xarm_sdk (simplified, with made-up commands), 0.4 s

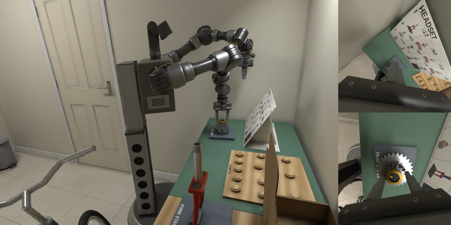R 451 34 875, 0 0 -100, 100 -4 0, 56. L 631 140 1124, 0 0 -100, 30 -95 0, 0. Base. Camera 79 -1183 1390, 2 94 -33, 100 -5 -8
right.set_servo_cartesian([451.0, 33.6, 874.7, 179.9, 0.1, 87.6])
right.set_gripper_position(430)
left.set_servo_cartesian([630.9, 139.9, 1123.8, 179.8, -0.1, 17.5])
left.set_gripper_position(0)
base.move(0.0, 0.0, 0.0)

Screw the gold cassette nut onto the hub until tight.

right.set_servo_cartesian([450.6, 34.1, 874.8, 179.9, 0.0, 137.7])
left.set_servo_cartesian([630.8, 139.8, 1123.9, 179.8, -0.2, 17.5])
